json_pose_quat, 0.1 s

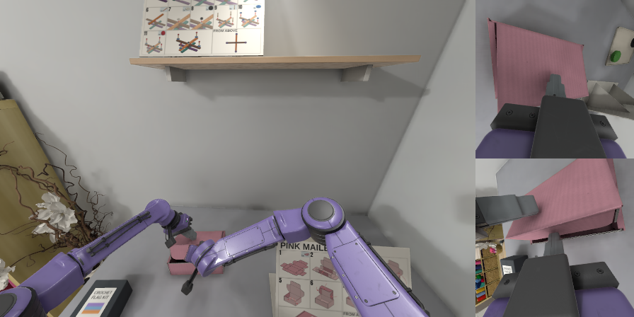R 573 17 926, 61 22 -76, -25 -85 -46, 0. L 644 18 956, 8 -49 -87, -25 -85 46, 0. Base. Camera 138 -27 1541, 87 -26 -43, -29 -96 0
{"right": {"position": [0.573, 0.017, 0.926], "rotation": [0.186, -0.917, 0.197, -0.294], "gripper": 0.000}, "left": {"position": [0.644, 0.018, 0.956], "rotation": [0.245, 0.960, -0.112, 0.070], "gripper": 0.000}, "base": [0.000, 0.000, 0.000]}

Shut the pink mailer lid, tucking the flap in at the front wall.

{"right": {"position": [0.569, 0.018, 0.919]}, "left": {"position": [0.638, 0.020, 0.943], "rotation": [0.245, 0.961, -0.112, 0.069]}}
